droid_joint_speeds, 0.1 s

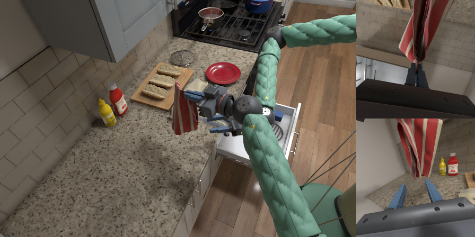R joints 55 41 -86 119 -34 -68 94, 773 -57 638, 99 17 0, 17 -99 0, 50. L joints 65 34 -70 114 9 -48 -117, 854 -47 815, 84 -51 -18, 51 86 0, 4. Torso joints 869. Base. Camera 805 517 1366, 11 -64 -76, -99 -7 -8

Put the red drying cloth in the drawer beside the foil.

[0.07, -0.08, 0.02, -0.19, 0.06, 0.11, 0.03, 0.55, 0.01, 0.00, 0.00, 0.01, 0.01, -0.01, 0.00, 1.00, -0.008, 0.000, 0.000, 0.00]
